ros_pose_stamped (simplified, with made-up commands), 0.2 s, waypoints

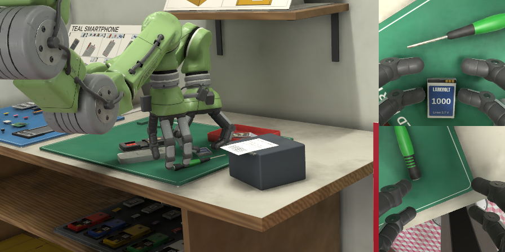R 380 -88 873, 0 0 -100, -41 -91 0, 64, tips 18 -40 146, 18 40 146, -18 40 146, -18 -40 147. L 525 -52 838, -11 -18 -98, -86 52 0, 35, tips 18 26 131, 18 -25 131, -18 -26 130, -18 26 131. Base. Camera -476 -1014 1245, 68 69 -24, 70 -71 -7
right_pose: {position: {x: 0.3802, y: -0.0882, z: 0.8725}, orientation: {x: -0.977, y: 0.212, z: 0.001, w: 0.000}}
right_gripper: {position: 0.0644}
right_thumb: {thumb_x: 0.0183, thumb_y: -0.0403, thumb_z: 0.1462}
right_index: {index_x: 0.0184, index_y: 0.0401, index_z: 0.1463}
right_middle: {middle_x: -0.0184, middle_y: 0.0396, middle_z: 0.1465}
right_ring: {ring_x: -0.0184, ring_y: -0.0398, ring_z: 0.1467}
left_pose: {position: {x: 0.5254, y: -0.0516, z: 0.8384}, orientation: {x: 0.489, y: -0.866, z: 0.051, w: 0.092}}
left_gripper: {position: 0.0350}
left_thumb: {thumb_x: 0.0185, thumb_y: 0.0256, thumb_z: 0.1307}
left_index: {index_x: 0.0184, index_y: -0.0253, index_z: 0.1307}
left_middle: {middle_x: -0.0184, middle_y: -0.0256, middle_z: 0.1304}
left_ring: {ring_x: -0.0184, ring_y: 0.0258, ring_z: 0.1310}
base: {forward: 0.0000, left: 0.0000, turn_left: 0.000}

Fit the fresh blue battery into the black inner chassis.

right_pose: {position: {x: 0.3802, y: -0.0881, z: 0.8726}, orientation: {x: -0.977, y: 0.212, z: 0.001, w: -0.001}}
right_gripper: {position: 0.0646}
right_thumb: {thumb_x: 0.0183, thumb_y: -0.0404, thumb_z: 0.1462}
right_index: {index_x: 0.0184, index_y: 0.0402, index_z: 0.1461}
right_middle: {middle_x: -0.0184, middle_y: 0.0397, middle_z: 0.1464}
right_ring: {ring_x: -0.0184, ring_y: -0.0404, ring_z: 0.1463}
left_pose: {position: {x: 0.5257, y: -0.0514, z: 0.8326}, orientation: {x: 0.489, y: -0.866, z: 0.051, w: 0.092}}
left_gripper: {position: 0.0346}
left_index: {index_x: 0.0184, index_y: -0.0251, index_z: 0.1308}
left_middle: {middle_x: -0.0184, middle_y: -0.0262, middle_z: 0.1303}
left_ring: {ring_x: -0.0184, ring_y: 0.0257, ring_z: 0.1311}
